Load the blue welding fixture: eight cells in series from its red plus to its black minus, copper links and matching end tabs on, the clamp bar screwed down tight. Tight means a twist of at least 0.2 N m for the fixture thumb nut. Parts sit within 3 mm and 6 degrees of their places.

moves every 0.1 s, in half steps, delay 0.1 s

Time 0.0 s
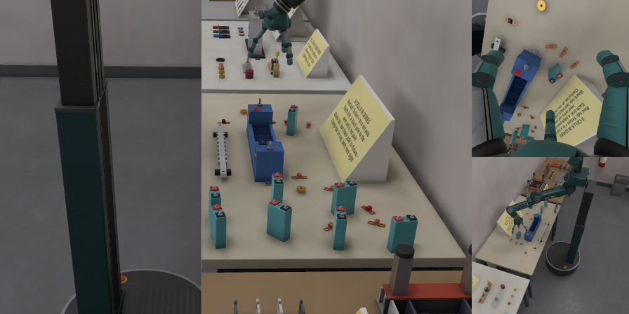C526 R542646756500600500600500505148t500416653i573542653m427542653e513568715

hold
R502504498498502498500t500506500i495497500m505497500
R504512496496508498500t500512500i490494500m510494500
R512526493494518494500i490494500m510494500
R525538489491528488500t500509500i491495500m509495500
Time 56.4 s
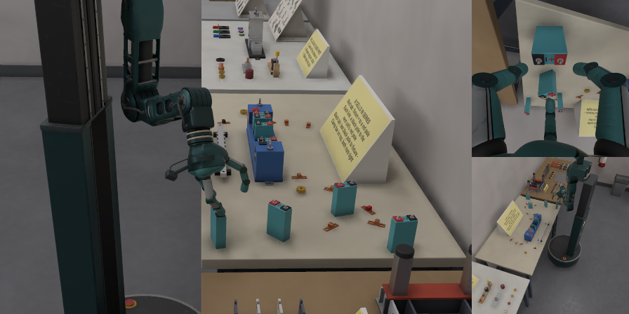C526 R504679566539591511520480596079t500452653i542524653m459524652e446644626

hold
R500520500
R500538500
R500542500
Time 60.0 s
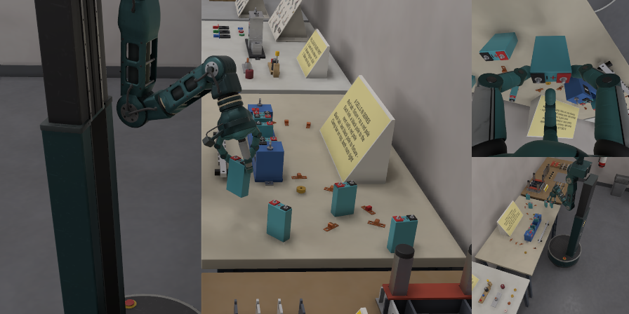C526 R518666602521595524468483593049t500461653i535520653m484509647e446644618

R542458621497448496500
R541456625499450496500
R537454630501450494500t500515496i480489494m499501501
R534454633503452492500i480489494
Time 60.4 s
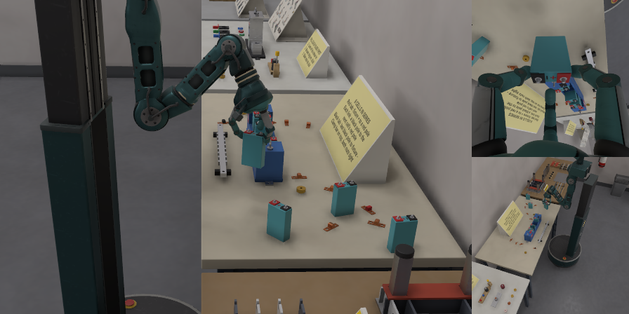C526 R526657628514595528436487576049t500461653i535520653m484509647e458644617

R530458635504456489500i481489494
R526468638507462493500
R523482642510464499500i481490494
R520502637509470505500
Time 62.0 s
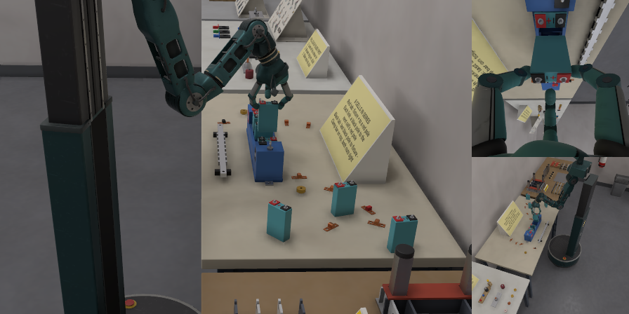C526 R534659678498591541411479542049t500461653i535520653m483510648e475641631

R500512498
R500528500t500514496i481490494m499501500
R500546500i481490494
R498556498i481490494
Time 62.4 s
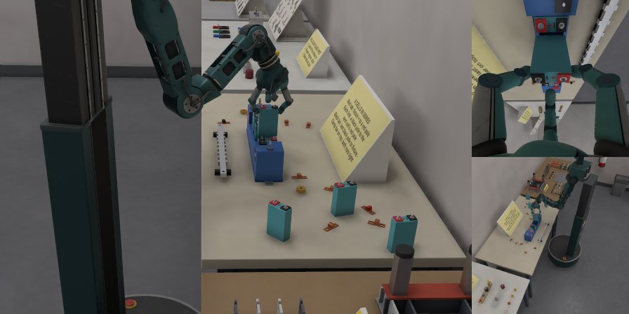C526 R534665678498591541412479542050t500461652i535520653m482510648e473642629

R500556498t500515496i480490494m501500500
R500550498t500517496i478489493m502499499
R500544500i478489493m503498499
R498546500i478489493m502499499
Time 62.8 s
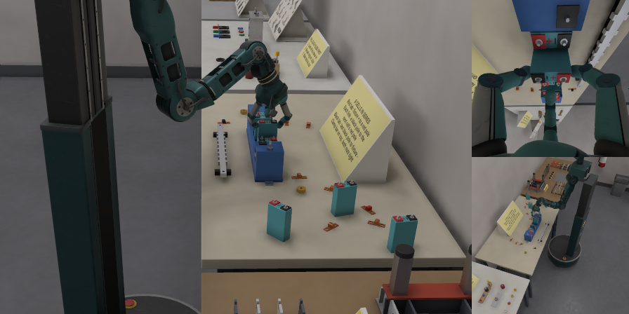C526 R534678678498591541412479542049t500461653i535520653m484509647e469643626

R500546500t500516496i479489494m500500499
R500538498t500515496i480490494m498501501
R500526498t500513497i482491495m496502502
Ri482492495m496502502
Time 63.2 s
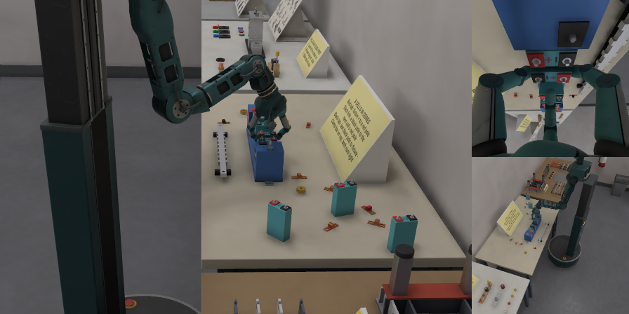C526 R534685678498591541412479542050t500461653i535520653m483510648e467643625

Ri482492495
R500500500i482492495
Rt500514496i482491495m500500499
R500502500t500511497i486493496
Rt500504499i495498499m501500500
R500502500t500499500i501500500m499500501
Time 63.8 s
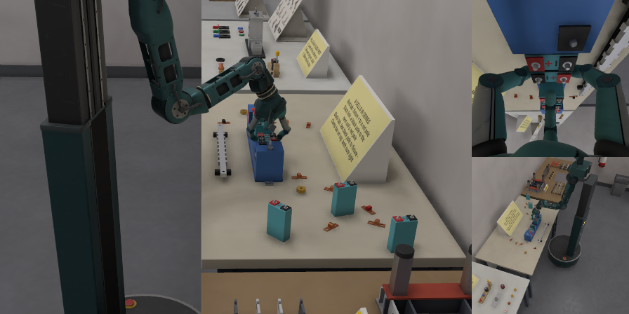C526 R534685678498591541412479542053t500460653i537521653m480511649e467643625

Rt500498500m498501501
Rt500498500i501501500m498501500
Rt500498500i502501500m497502500
R500496500t500495500i505503500m492504501
R500480500t500494500i506503500m486508503
R500462498t500496500i503502500m486508503
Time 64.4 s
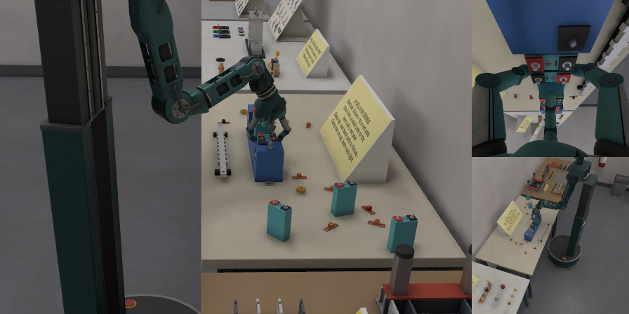C526 R534684678498591541412479542065t500455653i541524653m473516650e467643625

R502452488500502500500t500500499i499500500m489506503
R504450471500506500500t500499500i499500500m492505501
R505458435498512502500t500498500m494504501
R505468398497518505500i501500500
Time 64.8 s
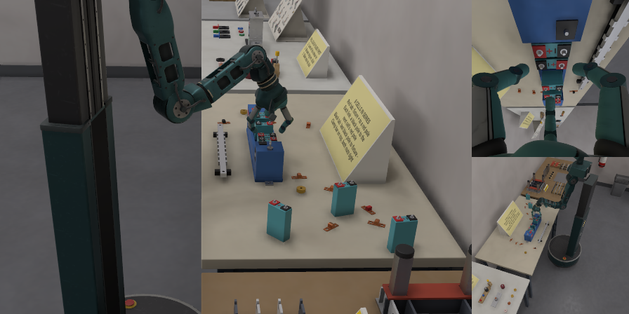C526 R535674671500591541414479546076t500453653i541524653m461523653e468643624

R508480377497524505500
R509488369498528502500m499501500
R511498367498530502500
R513504367496532503500
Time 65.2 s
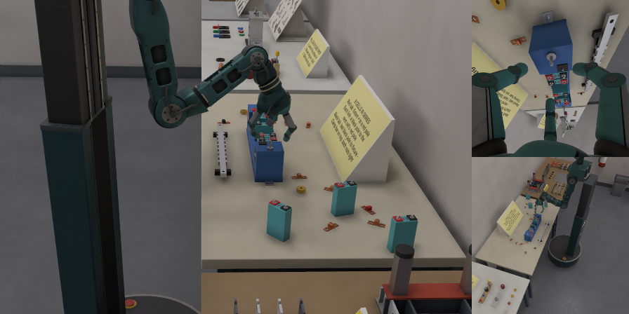C526 R537671645505592539425478562079t500452653i542524653m459524653e463644618

R515506366496532501500
R515508366496532499500
R514510364495532497500
R512512365495530495500
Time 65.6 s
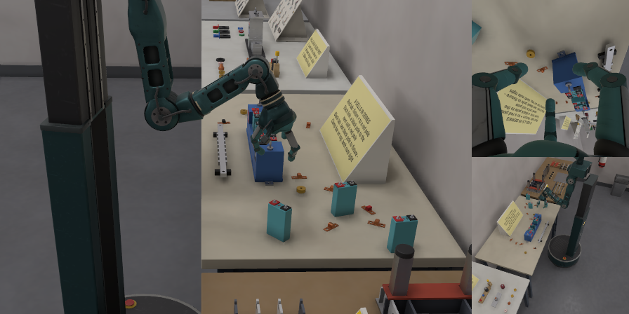C526 R540673617514592536441479578079t500452653i542524653m458524653e462644615

R510514365495530495500
R507518368495530495500
R502522378497528496500
R498522391500528498500
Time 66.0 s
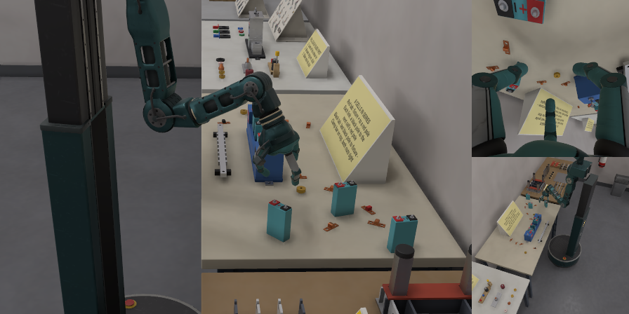C526 R541676589524592531458482589079t500452653i542524653m458524653e464644612

R496520418502522500500
R494516446502516500500
R496510474502508500500
hold
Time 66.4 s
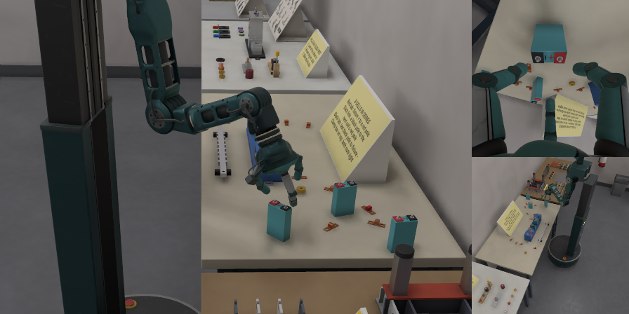C526 R541679577528591530468479593079t500452653i542524653m458524653e465644609

R500500500
hold
R500504500
R500520500
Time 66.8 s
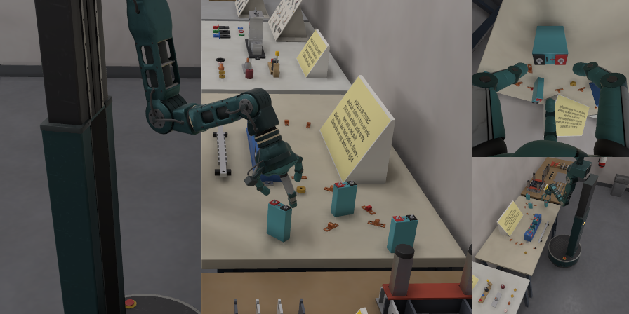C526 R541679577528591530468480593079t500452653i542524653m458524653e465644609

R500536500
R500540500498500500500
R500534500t500503500i497498500m503498500
R500522500t500509500i493496500m507496500
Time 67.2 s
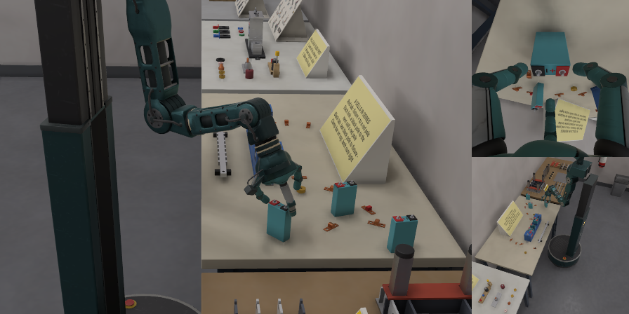C526 R541687577528592529468480593079t500452653i541524653m459524653e464644610

R500510500t500512500i489494500m511494500
Rt500503499i496497499m504497499
Rt500512497i484491495m516491495
Rt500523492i471483487m527485488
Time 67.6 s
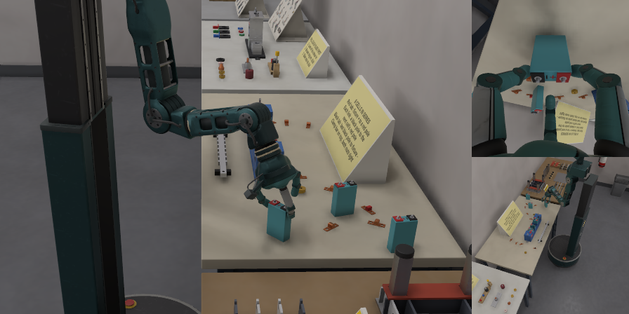C526 R541688577528592529469480593062t500459652i535520652m468518652e464644610

Rt500531489i464479482m533481483
Rm522487488
Rt500531489i464479483m510494496
Rt500527491i467481486m497502505
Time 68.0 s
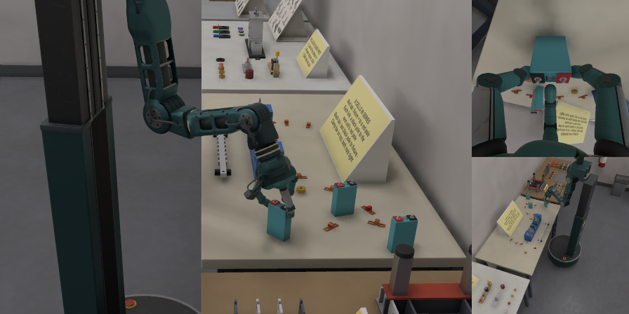C526 R541688577528592529469480593037t500461652i534520652m498501638e463644610

Rt500523493i471483489m491505508
Rt500519495i476486492m488507508
Rt500516496i479488493m489507505
R500496500t500513497i483490495m490506504
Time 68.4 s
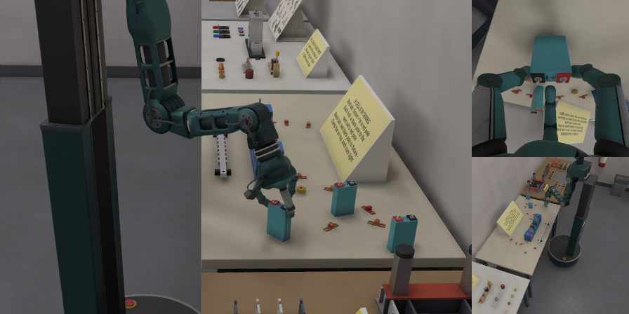C526 R541688577528592529469480593046t500461652i535520652m487507646e464644610

R500482498t500512497i484491496m492504502
R500466502t500514497i483490495m497502501
R499450522500494502500t500517496i479488494m502499499
R497440551499488504500t500519495i476486492m507496497
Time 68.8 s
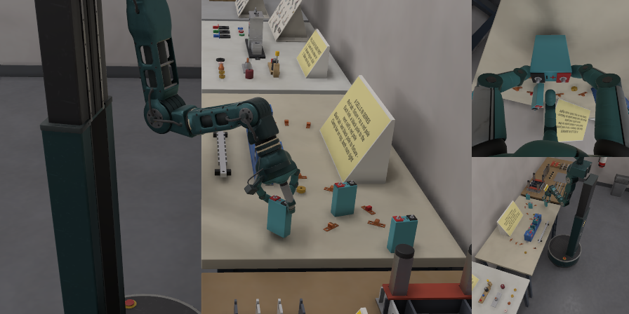C526 R541682579527592529467480592050t500461653i535520653m482511648e464644610

R494434584499482504500t500519494i475486491
R494434610499476504500t500518495i477487492m503498499
R492438623498470502500t500516495i479488493m498501501
R492440626498468502500t500515496i481489494m495503502
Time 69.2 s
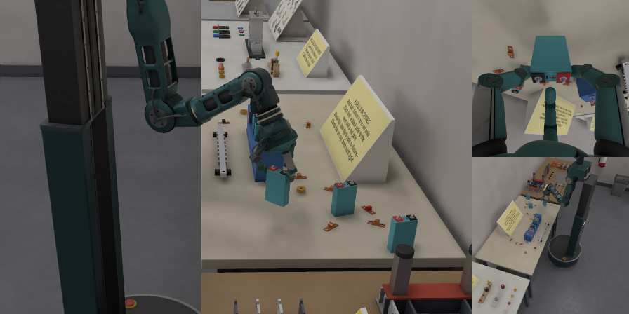C526 R539669599520593531453481586046t500461653i535520653m487508646e464644613

R490444627498468500500t500513497i483490495m494503503
R490446627500468498500
R489448629502466498500m498501501
R491450631502466498500
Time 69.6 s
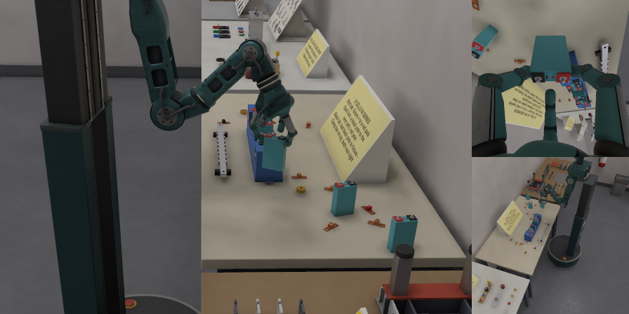C526 R537658626513593533435483574051t500461653i535520653m481511649e467644617

R491458633501468496500
R492466635504470497500
R492476637506472499500
R494486638506474499500
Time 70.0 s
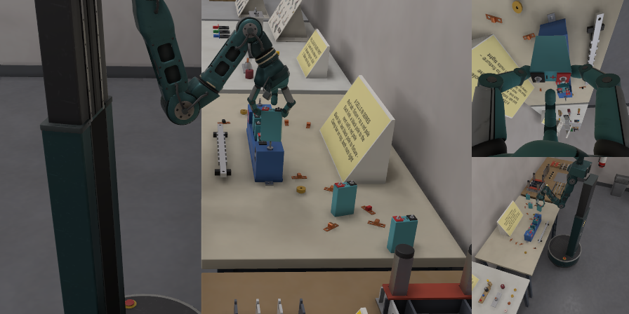C526 R535651654508593537420484558051t500461653i535520653m481511649e474642625

R496498640504478501500
R498508638505480503500
R497520630505484505500
R497528616503488504500
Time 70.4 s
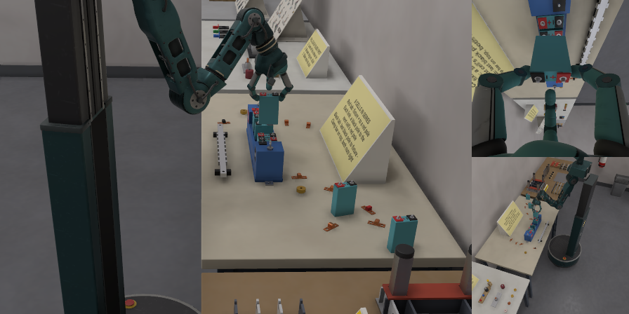C526 R533653685499592539413480544051t500461653i535520653m481511649e479639636

R497532577502492502500
R498532541502496502500
R500522514
hold
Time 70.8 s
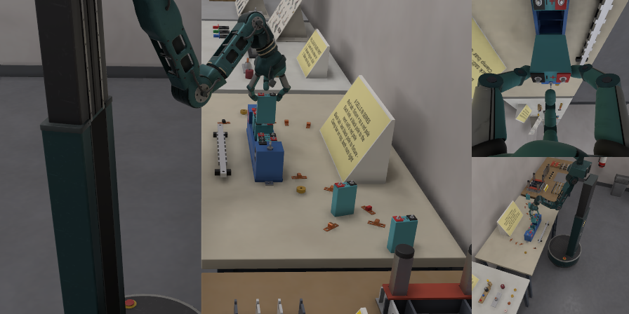C526 R533659693497592540412479542051t500461653i535520653m481511649e479638639

Rt500514496i482490495m501500499
hold
hold
R498502498500498498500t500515496i481489494m501500500
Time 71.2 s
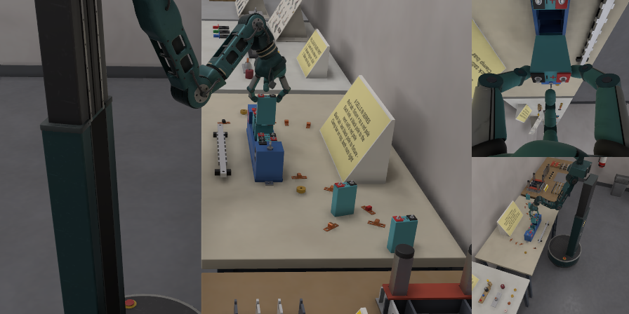C526 R533659693498591540412479542050t500461653i535520653m482510648e478638639

R498506498498498498500i480489494m501499500
R498520498
R500534500
R500552498i481489494
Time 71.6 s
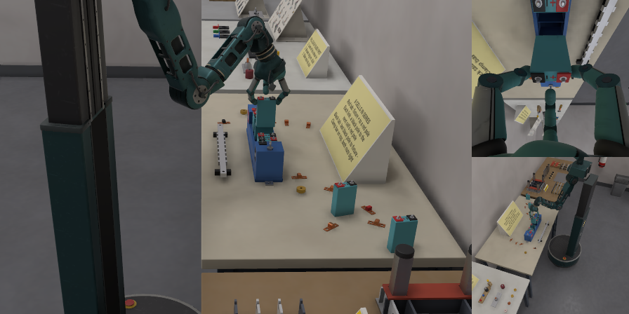C526 R533665693498592539411480541049t500461653i535520653m483510648e477639638

R500560498
R500556498t500514496i482490494m499501500
R500550500i482490495m498501501
R500550500t500513497i483490495
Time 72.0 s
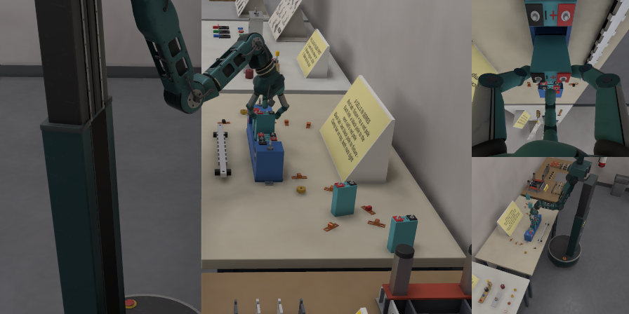C526 R533676693498592539411480541050t500461653i535520653m483510648e474640635

R500552498t500514496
R500542498i482490494m500500499
R500528498
R500512500
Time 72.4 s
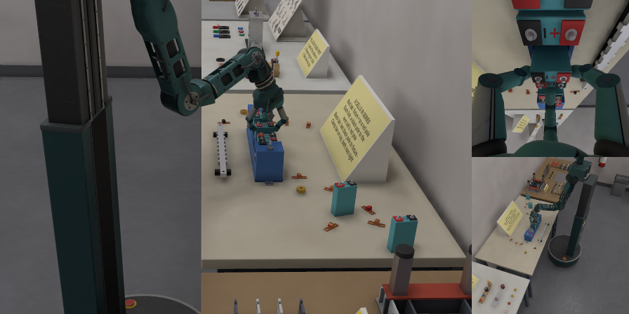C526 R533685693498592540411480541050t500461653i535520653m482510648e472641633

Rt500515496i480489494m501499500
Rt500516495i478488493m503498499
Rt500517495i478488493
R500500500t500513496i483491495m502499499
R500502500t500504499i494497499m499501500
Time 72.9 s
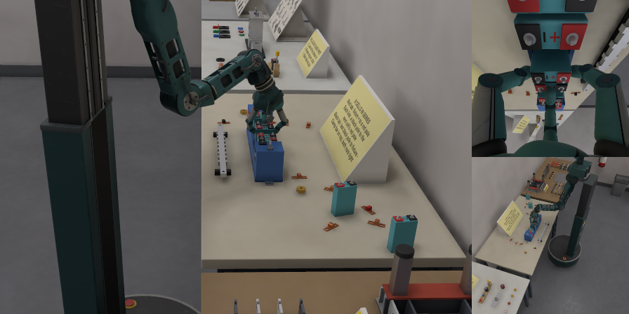C526 R533685693498592539411480541048t500461653i535520653m485509647e472641633

Rt500499500i501500500m497502501
Rt500499500i501501500
Rt500498500i501501500m497502501
Rt500498500i502501500m497502501
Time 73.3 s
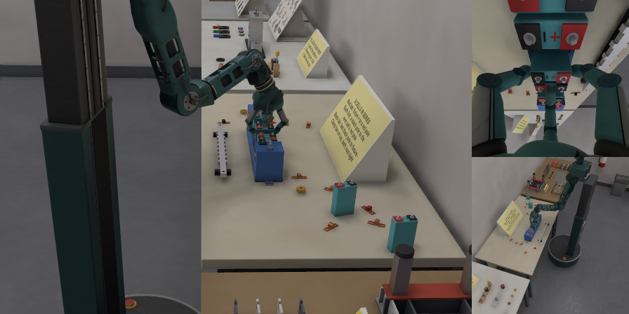C526 R533685693498592539411480541053t500459653i537521653m482510648e472641633

R500498498t500494500i504502500m492505502
R498480498i505503500m484509503
R500462498t500497500i503502500m484509504
R507452491496504501500t500501500i500500499m487507503
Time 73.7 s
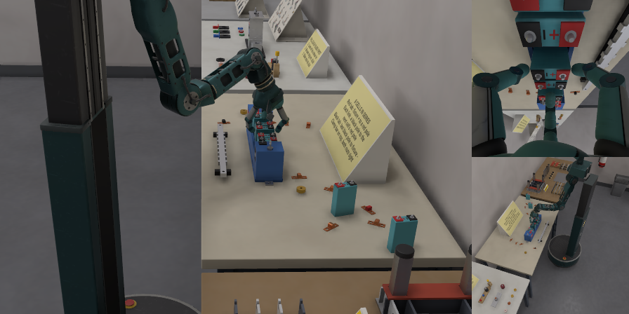C526 R533682693498592539411480541070t500454653i541524653m469518651e472641633

R517452477492510501500t500499500i500500499m491505502
R535460450484520502500t500498500i501500500m493504501
R553472421474532504500m495503500
R566484399470540504500
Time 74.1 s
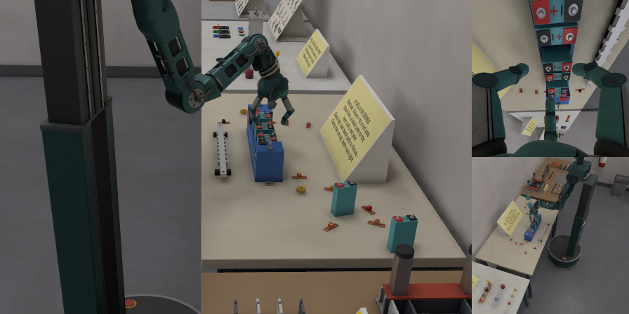C526 R540673683502596529418484556078t500453653i541524652m459523653e477639636

R572496386468544503500
R572506382467544499500
R571510380469542496500
R569514379469538494500
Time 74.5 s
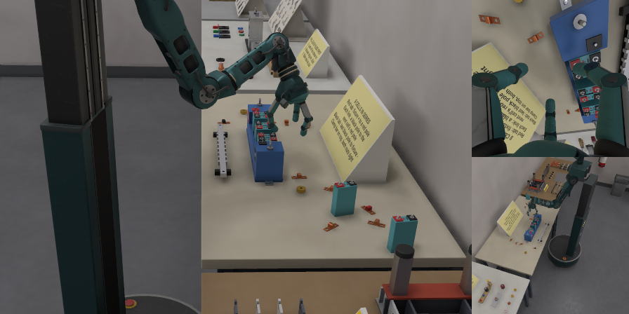C526 R555674658507600507440499580080t500452653i542524653m458524652e486636636

R567514379469534492500
R567514379470530490500
R567514379470526490500
R567514377471522492500
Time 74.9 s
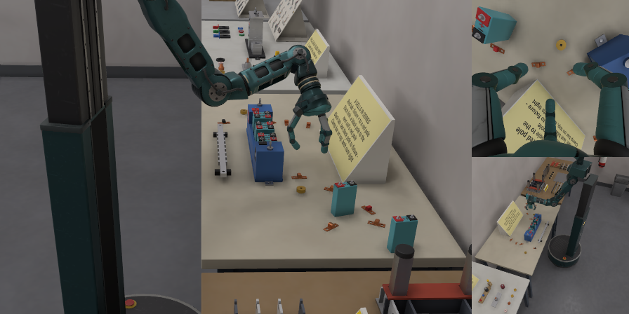C526 R569677632511598484459519589080t500452653i542524653m458524652e495632633

R567512377473518492500
R562512384475512494500
R553510395479508493500
R541508419485504494500
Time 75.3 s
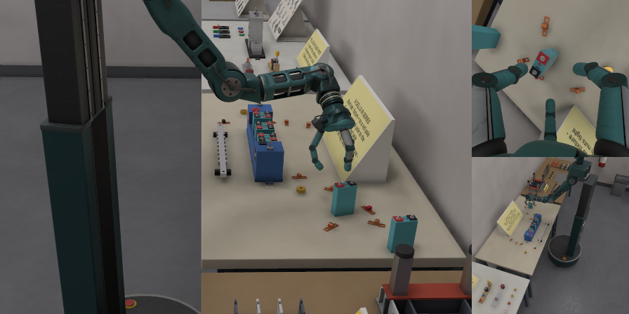C526 R583679605512593465470537588080t500452653i542524653m458524652e505627628

R526504446490502497500
R514502472
hold
hold
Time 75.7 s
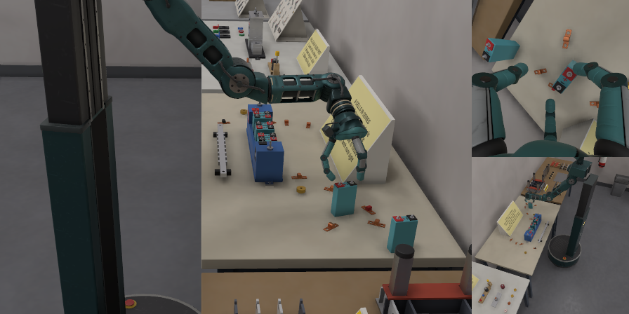C526 R585679600513592462471540587080t500452653i542524653m458524652e509624626

hold
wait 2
R500502500
hold
hold
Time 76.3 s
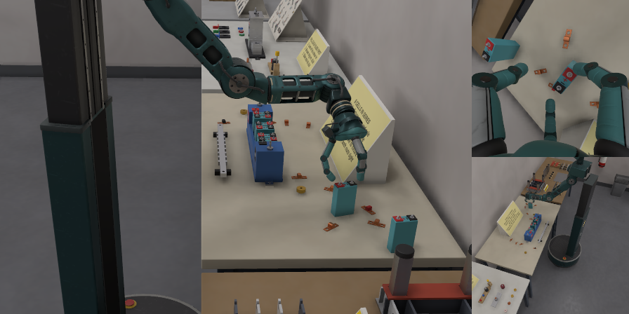C526 R585680600513591462471540587080t500452653i542524653m458524652e508624626

hold
R497518496
R495536495
R495542497
R500534500
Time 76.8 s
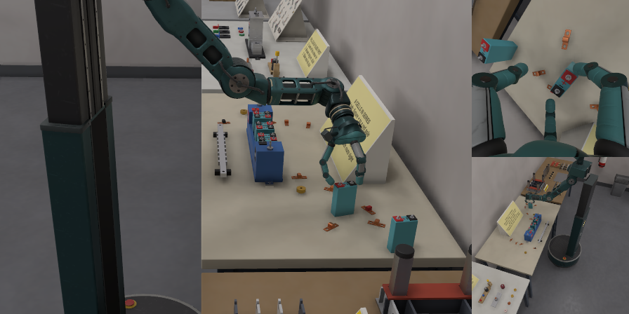C526 R585685600513591461471541587080t500452653i542524653m458524652e509624626

R500522502
hold
R500502500
Rt500503500i497499500m502499500
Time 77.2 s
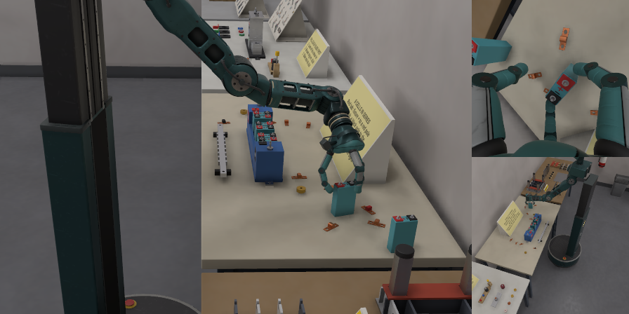C526 R585688600513591462471541587080t500452653i542524653m458524652e510623626

Rt500509500i493496500m507496500
Rt500512500i490494500m510494500
Rt500512500i489494500m510494500
Rt500511500i489494500
